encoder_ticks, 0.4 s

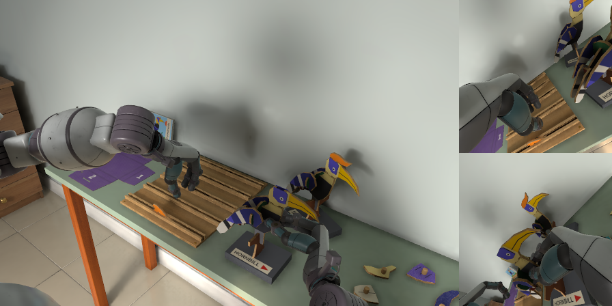R joints 39 31 -3 117 81 -43 57, 696 -135 137, 9 100 -1, 99 -9 -14, 1, tips 21 44 153, 33 63 155, 9 67 154. L joints 94 46 -58 130 41 -99 64, 666 129 134, 5 7 -100, -100 1 -5, 22, tips 21 -37 154, 33 -79 154, 9 -79 155. Torso joints 347. Base. Camera 114 -422 697, 70 51 -51, 59 -80 1
2495,2397,2008,3384,2967,1554,2697,1,21,44,153,33,63,155,9,67,154,3118,2571,1383,3522,2509,918,2777,22,21,-37,154,33,-79,154,9,-79,155,347,0,0,2048

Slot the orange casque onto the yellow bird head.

2495,2397,2008,3384,2966,1554,2697,0,24,60,148,31,54,151,8,61,151,3091,2639,1353,3534,2462,924,2715,22,21,-37,154,33,-79,154,9,-79,155,347,0,0,2048
